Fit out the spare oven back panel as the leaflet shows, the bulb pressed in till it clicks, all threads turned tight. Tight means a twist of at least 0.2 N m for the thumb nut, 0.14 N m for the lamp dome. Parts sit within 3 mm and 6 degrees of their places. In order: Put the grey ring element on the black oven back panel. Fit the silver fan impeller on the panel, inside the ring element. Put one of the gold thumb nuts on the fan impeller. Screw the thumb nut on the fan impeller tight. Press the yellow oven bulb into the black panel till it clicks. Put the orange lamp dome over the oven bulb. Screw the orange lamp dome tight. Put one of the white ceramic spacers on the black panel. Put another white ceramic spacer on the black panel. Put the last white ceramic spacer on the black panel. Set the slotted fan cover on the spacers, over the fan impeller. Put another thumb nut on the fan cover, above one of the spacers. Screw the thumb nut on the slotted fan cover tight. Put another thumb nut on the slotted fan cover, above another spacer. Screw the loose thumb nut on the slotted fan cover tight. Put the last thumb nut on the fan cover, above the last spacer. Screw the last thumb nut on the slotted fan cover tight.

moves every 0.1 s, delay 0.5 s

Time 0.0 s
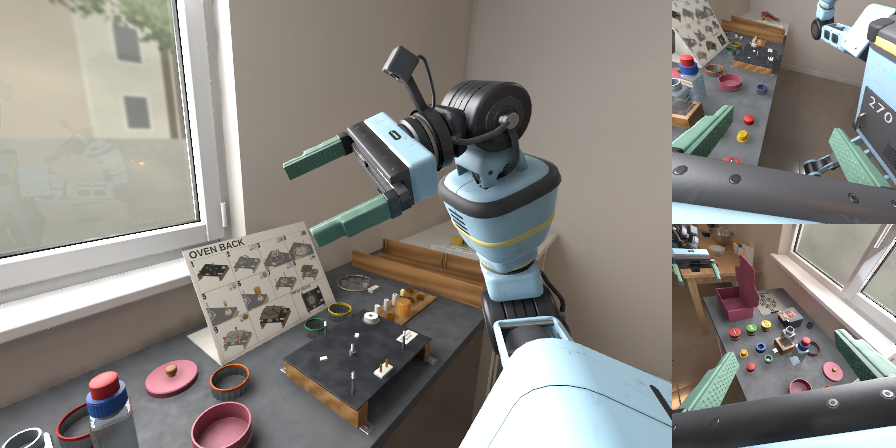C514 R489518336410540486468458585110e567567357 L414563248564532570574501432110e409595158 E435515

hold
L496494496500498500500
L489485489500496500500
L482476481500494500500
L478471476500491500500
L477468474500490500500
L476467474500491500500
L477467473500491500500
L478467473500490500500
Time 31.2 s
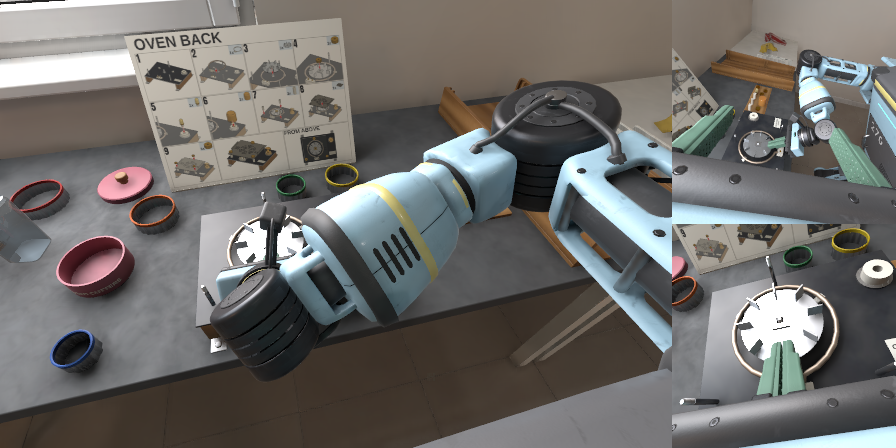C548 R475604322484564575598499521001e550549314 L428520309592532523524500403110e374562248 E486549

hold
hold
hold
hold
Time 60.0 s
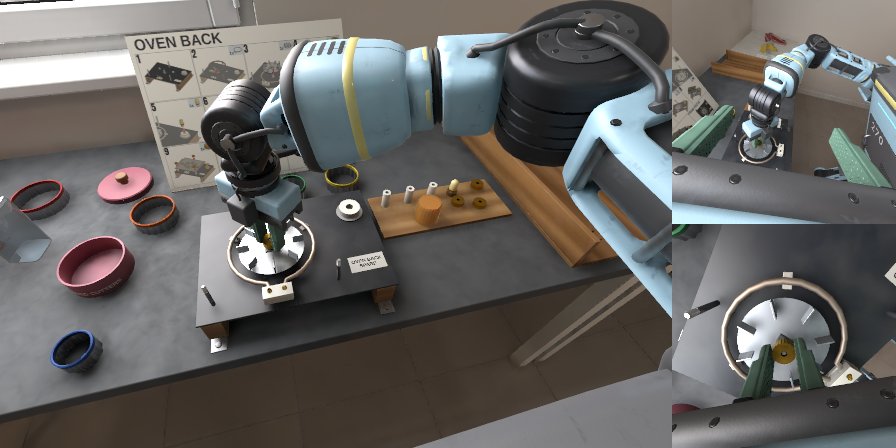C548 R473606332499600500579501439024e546534313 L428520309592532523524500403110e374562248 E486549

hold
hold
R501501500500500500511
hold
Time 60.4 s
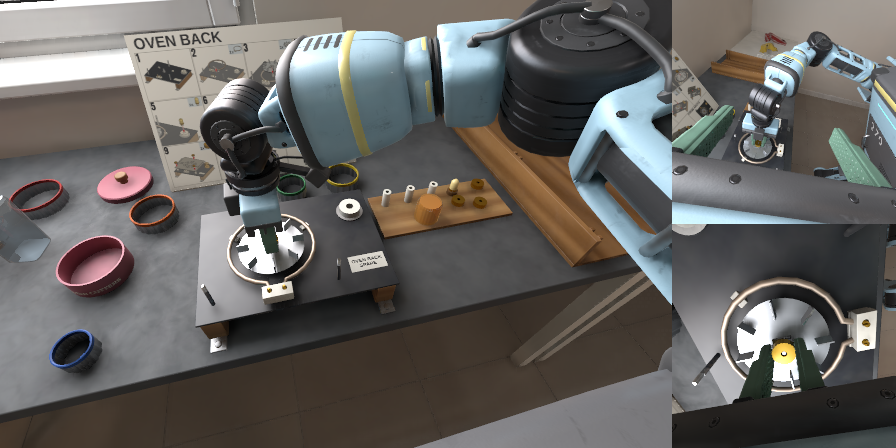C548 R473606332499600501517501401024e545531312 L428519309592532523524500403110e374562248 E486549

hold
hold
R499499500500496500500
R499499499500477500500
R500500500500457500500e501501500
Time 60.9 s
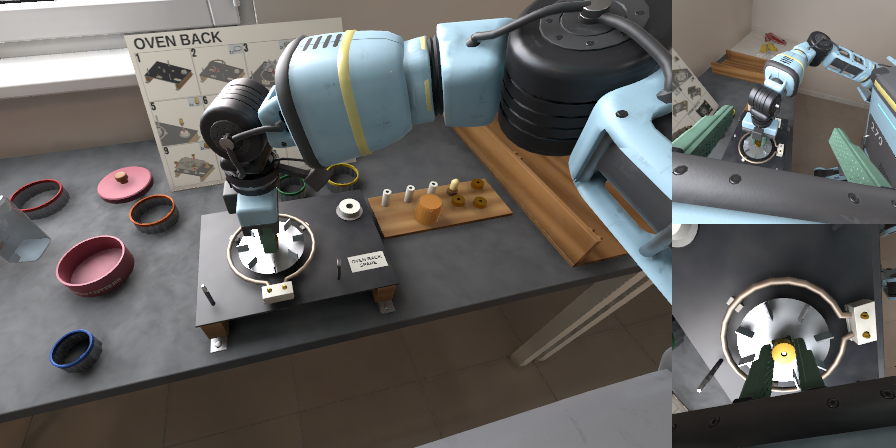C548 R473606332499600500512500401025e545531312 L428519309592532523524500403110e374562248 E486549

R500500500500448500500
R499500500500447500500
R500501500500447500500
R500499500500446501500
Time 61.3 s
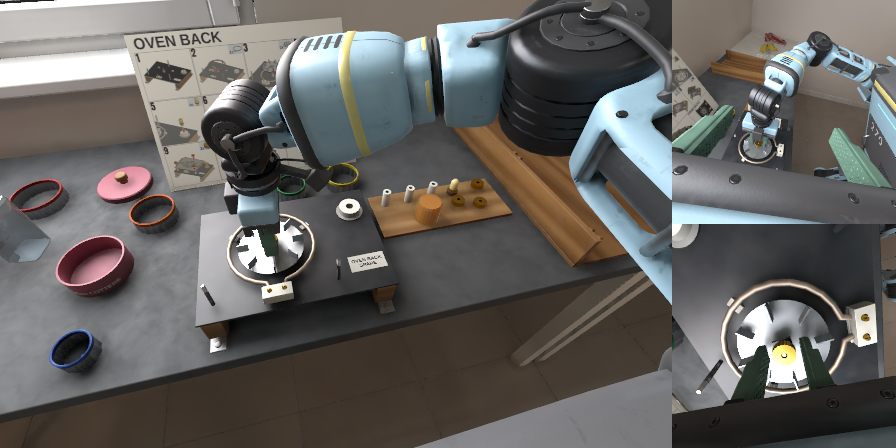C548 R473606332500600500515500401035e545531312 L428519309592532523524500403110e374562248 E486549

R500500500500446500500
R500500500500446500500
R499500500500446501500
R500500500500446500500
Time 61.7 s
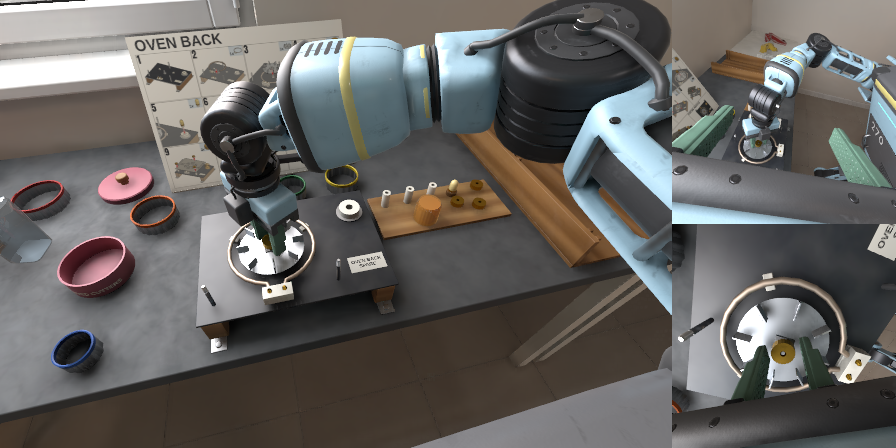C548 R473607332500600500576500435035e545533313 L428520309592532523524500403110e374563248 E486549

R500500500500446500500
R500500500500447501500
R500500500500447501500e501502501
R500500500500446500500
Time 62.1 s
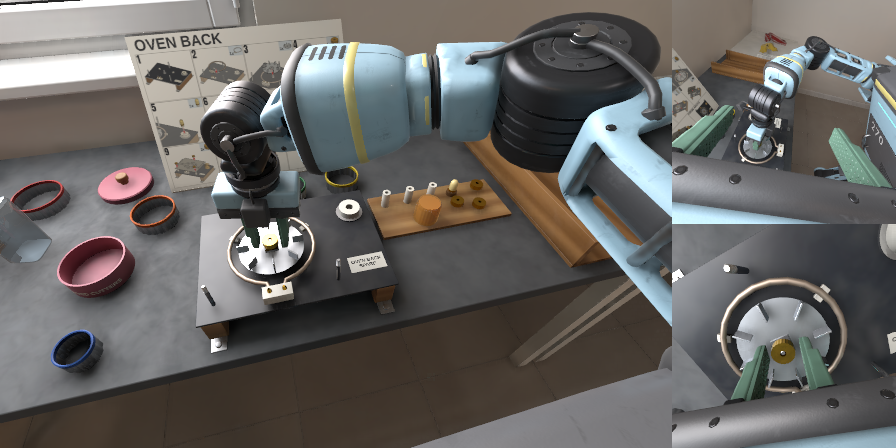C548 R473607332500600500599500511035e546536314 L428520309592532523524500403110e374563248 E486549

R500500500500446500500
R500499500500447501500
R500500500500447500500
R500500500500446500500e499501500
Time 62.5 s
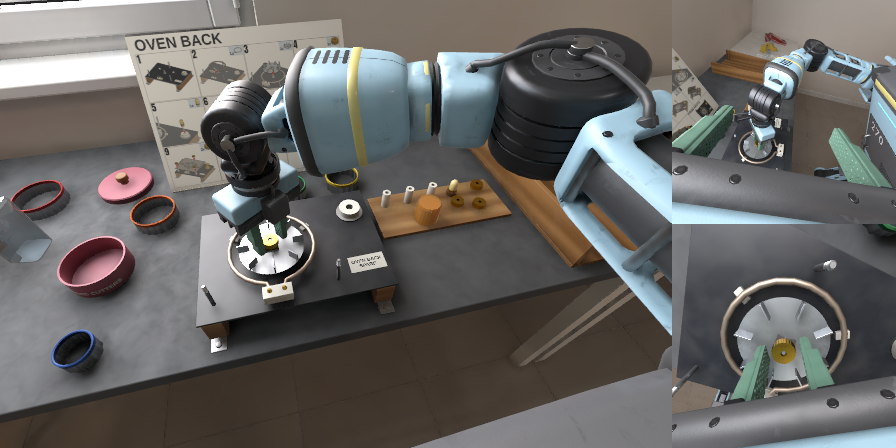C548 R473607332500600500560500580035e547539314 L428520309592532523524500403110e374563248 E486549

R500500500500446500500
R500500500500446501500
R500500500500447501500
R500500500500447500500
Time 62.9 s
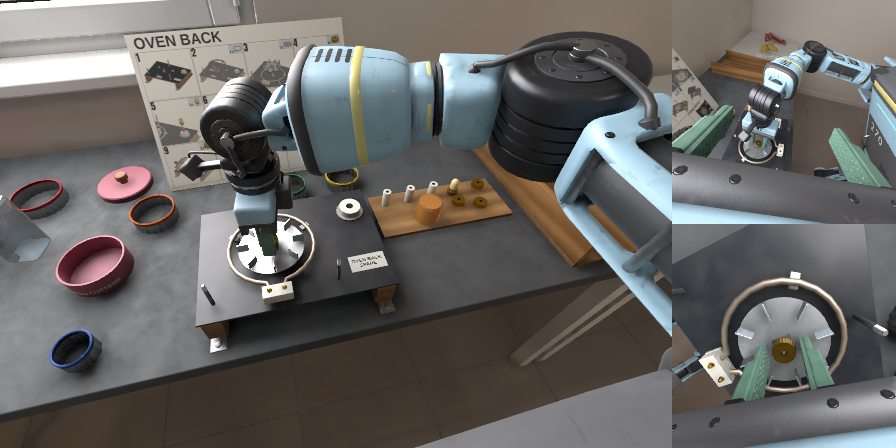C548 R473606332500600500484500599035e547539314 L428519309592532523524500403110e374562248 E486549

R500500500500446500500e498501500
R500500500500446500500
R500500500500447501500
R500501500500447501500
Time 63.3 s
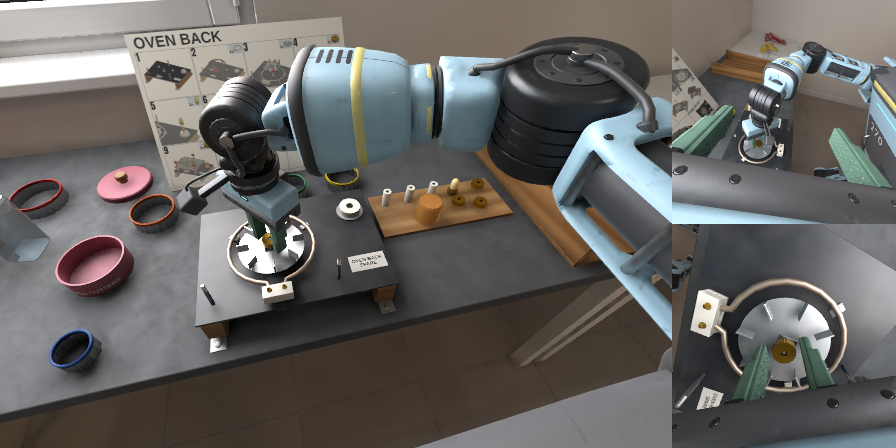C548 R473606332500600500417500555035e547540314 L428519309592532523524500403110e374562248 E486549

R500500500500446500500
R500500500501450500500
R500500500501469500500e499499500
R500500500500489500500
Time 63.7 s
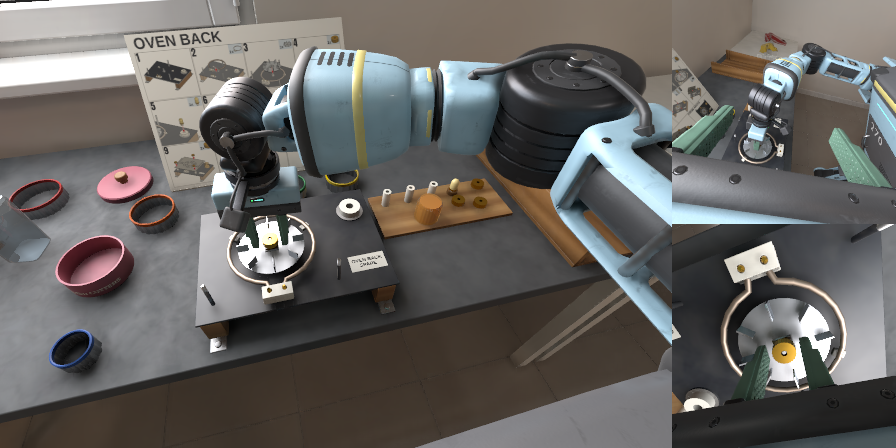C548 R473606332500600500403500478035e547541314 L428519309592532523524500403110e374562248 E486549

hold
R500500500500500500465
R500500500
hold
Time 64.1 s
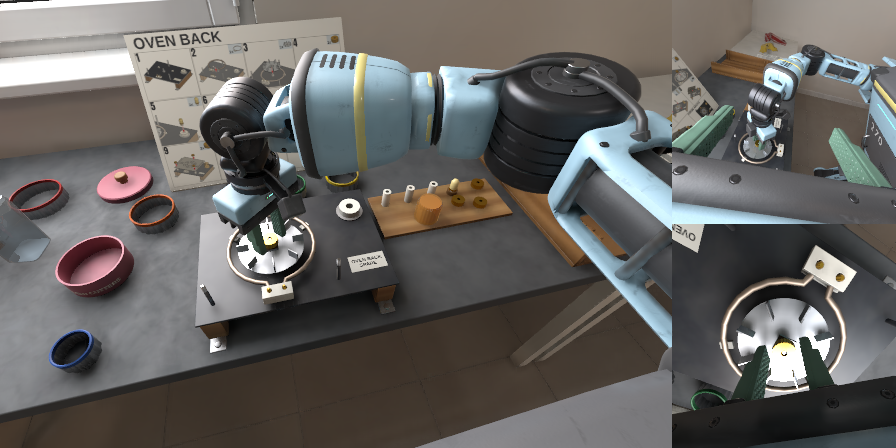C548 R473606332500600500447500415035e548543314 L428519309592532523524500403110e374562248 E486549

hold
R500500500500504500500
R500500500500523500500
R500500500500543500500
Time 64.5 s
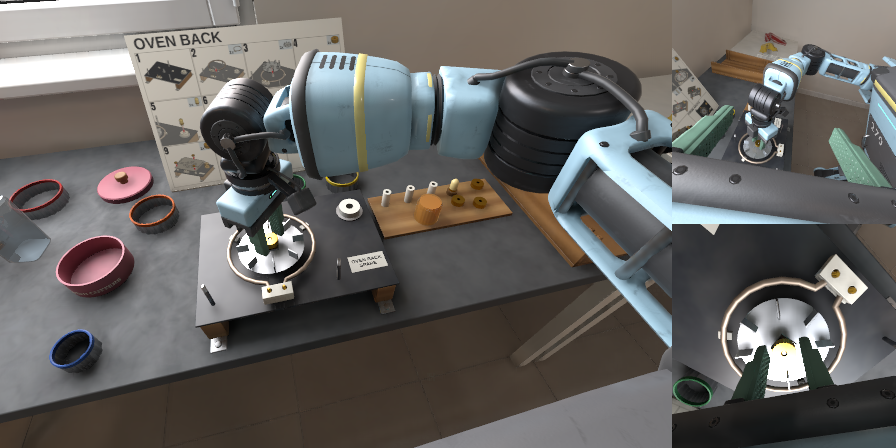C548 R473606332500600500456500410029e548543314 L428519309592532523524500403110e374562248 E486549

R500500500500552500500
R500500500500553500500e498495500
R500500500499553500500
R500500500499554500500
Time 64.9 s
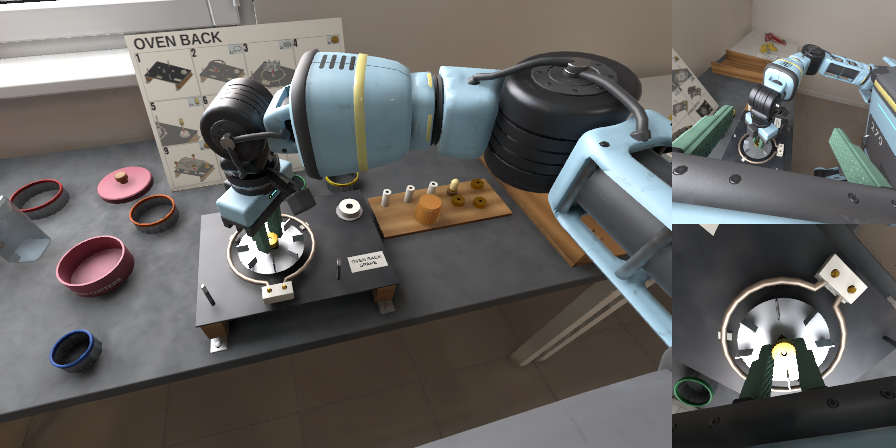C548 R473606332500600500454500411025e548543314 L428519309592532523524500403110e374562248 E486549

R500500500500554499500
R500500500500553499500
R500500500500554500500
R501500500499554500500e499496500
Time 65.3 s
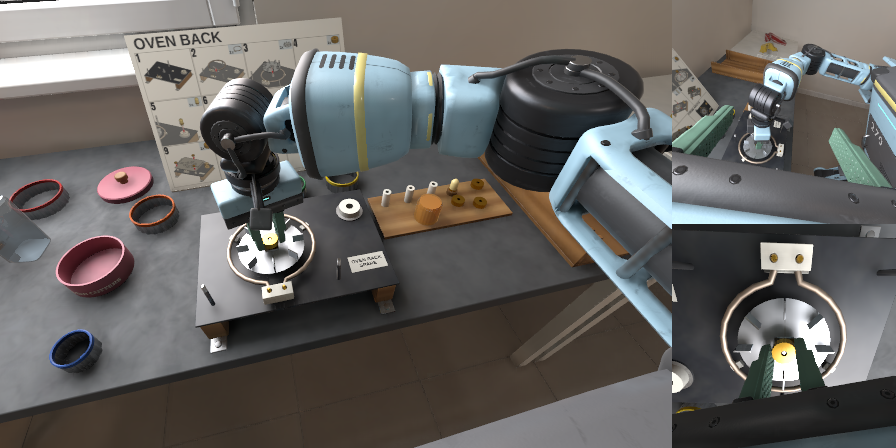C548 R473606332500600500407500463025e547542314 L428519309592532523524500403110e374562248 E486549

R501501500499554500500
R501501500500553499500
R501501500499553499500
R501501500499554499500
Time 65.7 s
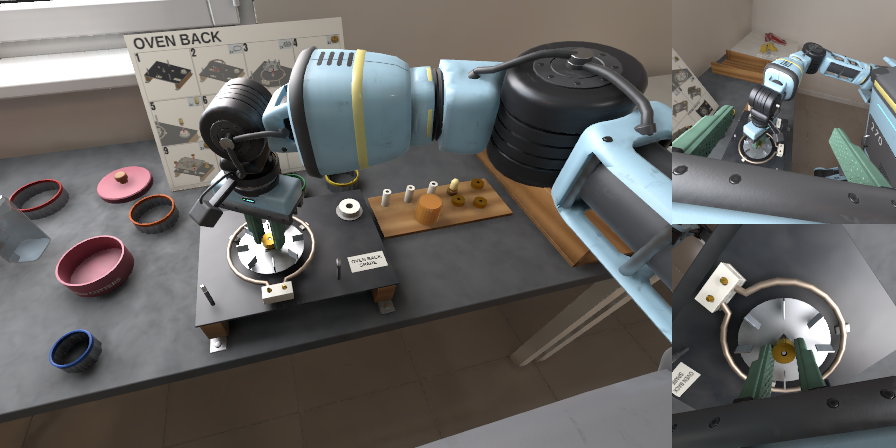C548 R473606332500600500409499542025e547541314 L428519309592532523524500403110e374562248 E486549

R501501500499554499500
R501501500499554499500e498495499
R501501500499554499500
R501501500499554500500
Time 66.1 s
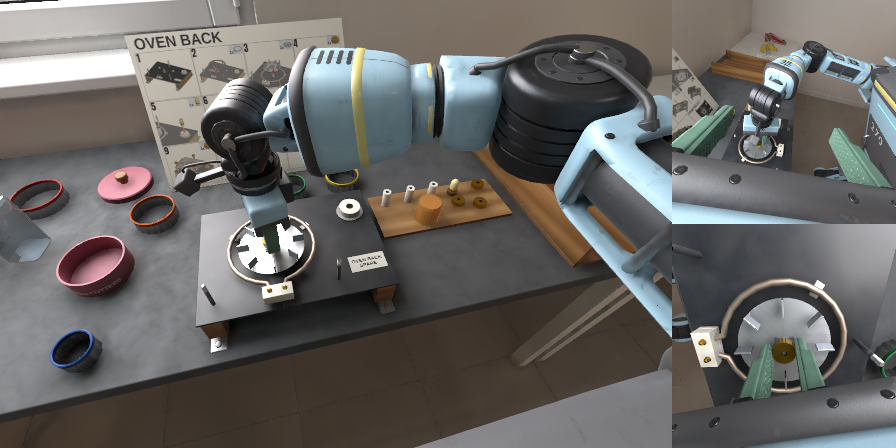C548 R473606332499600500469499595025e547539314 L428519309592532523524500403110e374562248 E486549

R501501500500554500500
R501501499500554499500
R501501499499554499500e498495499
R501501499499553499500
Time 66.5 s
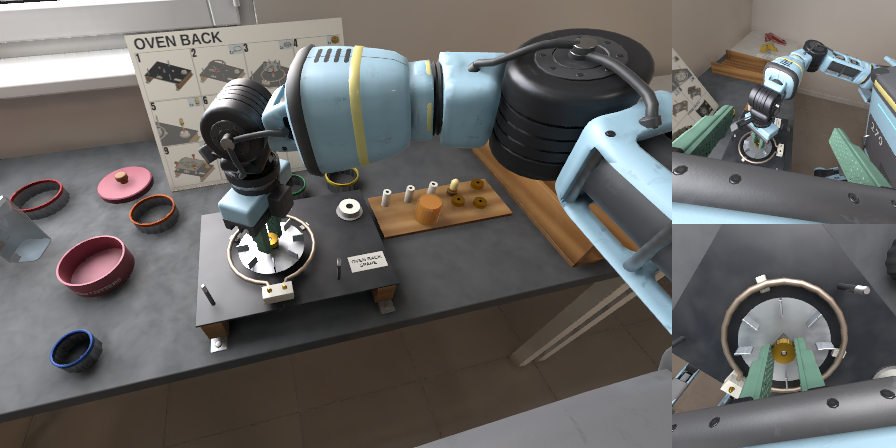C548 R473606332500600500548500588025e547538314 L428520309592532523524500403110e374562248 E486549

R501501499500553499500
R501501499500554499500
R501501499500554499500
R501501499499554499500e495491498
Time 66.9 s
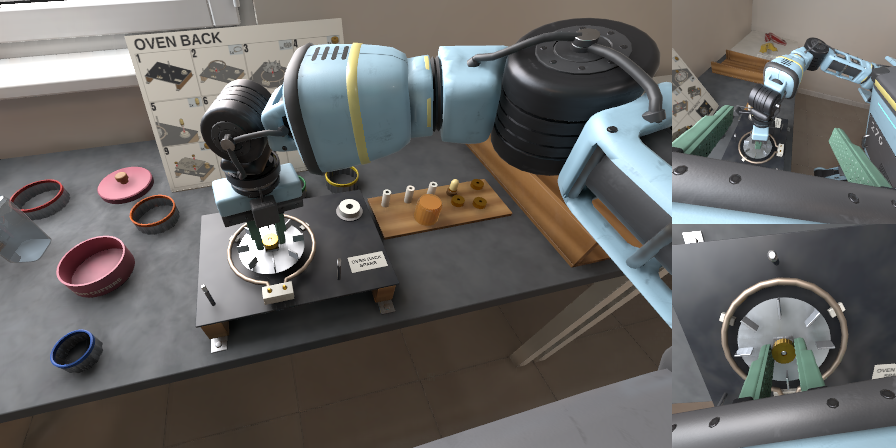C548 R473606332500600500597500525025e546537314 L428520309592532523524500403110e374562248 E486549

R501501500499553499500
R501501500499549499500
R501501500499531499500
R501501500499511499500
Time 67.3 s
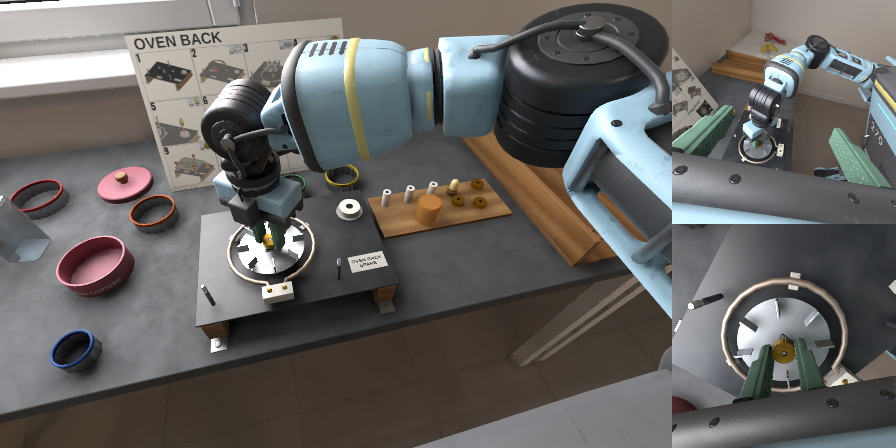C548 R473606332499600500585501447025e546534313 L428520309592532523524500403110e374562248 E486549

hold
hold
R501501500499500499510
hold
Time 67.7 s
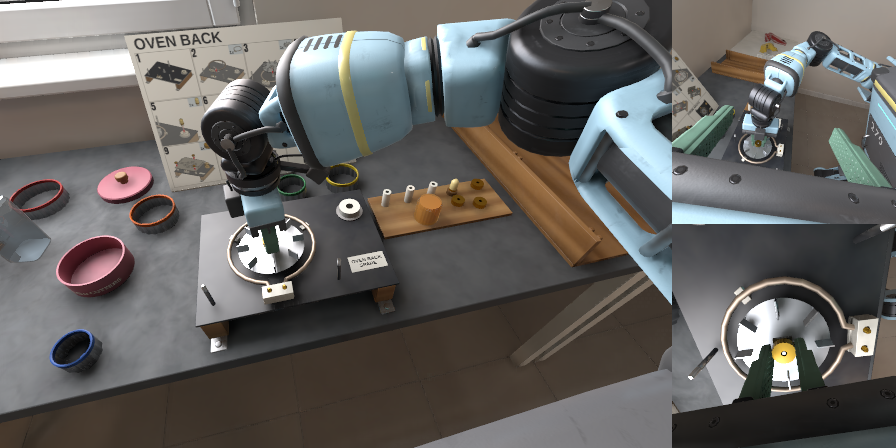C548 R473606332499600501522501403025e545531312 L428519309592532523524500403110e374562248 E486549

hold
hold
R499499499500487500500
R499500499500466501500
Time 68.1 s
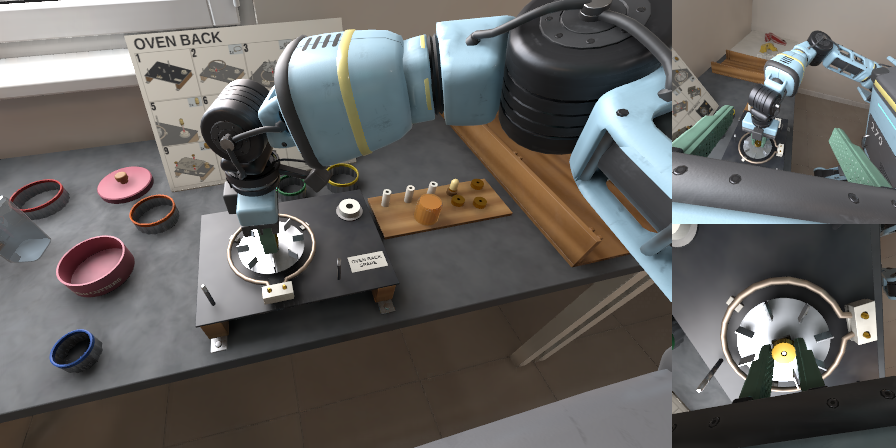C548 R473606332499600500512500401025e545530312 L428519309592532523524500403110e374562248 E486549

R500500500500451501500
R500500500500447500500
R500500500500447500500
R500500500500446501500
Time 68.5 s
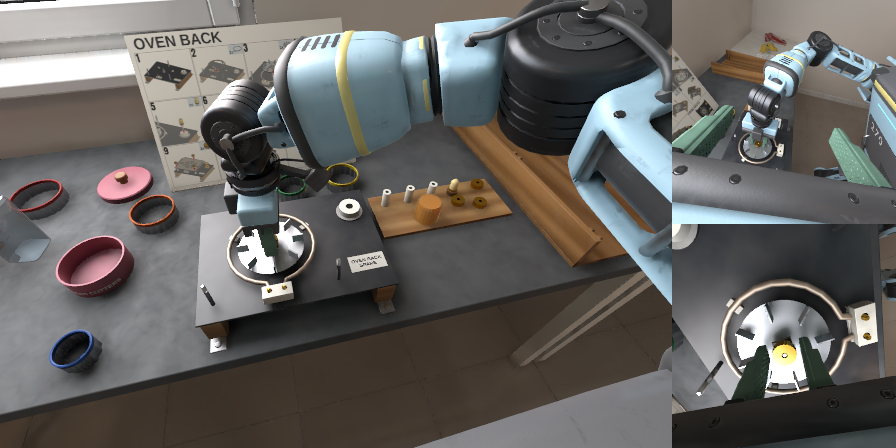C548 R473606332500600500514500401035e544531312 L428519309592532523524500403110e374562248 E486549

R500500501500446501500
R500500500500447500500
R500500500501447500500
R500500500500446501500e502500500
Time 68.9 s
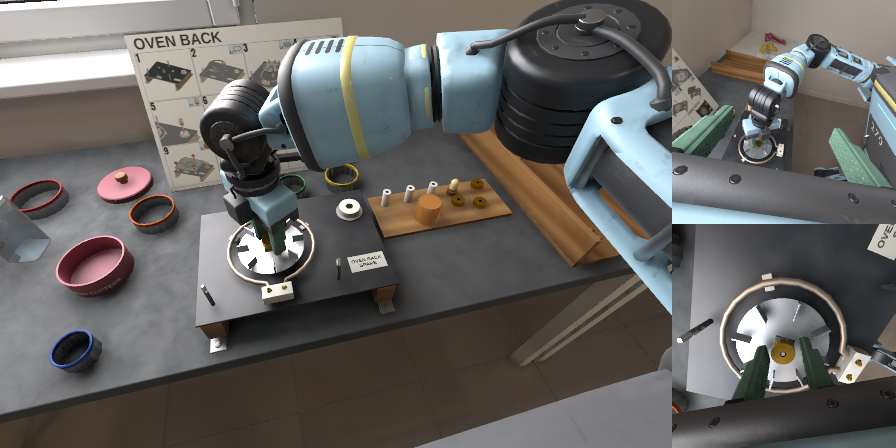C548 R473606332500600500576500435035e545533313 L428519309592532523524500403110e374562248 E486549

R500500500500446501500
R500500500500447500500
R500501499500447500500
R499500500500446501500
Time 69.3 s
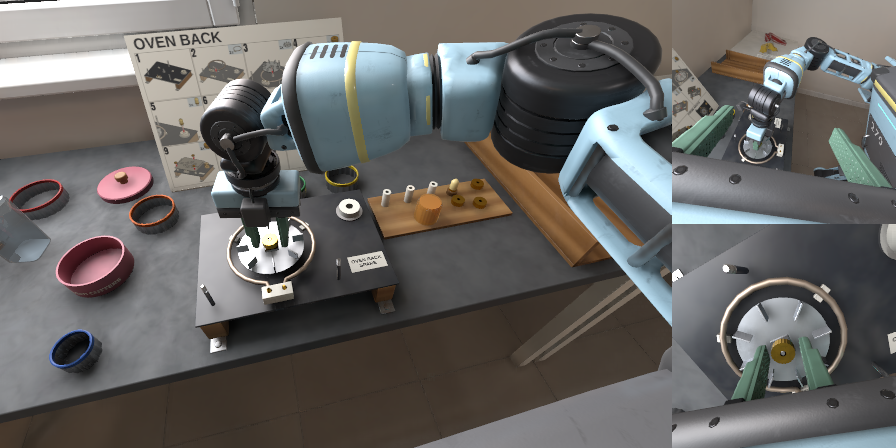C548 R473606332500600500599500511035e546536313 L428519309592532523524500403110e374562248 E486549

R500500500500446500500
R500500501500447500500
R500500500500446501500
R500500500500446501500
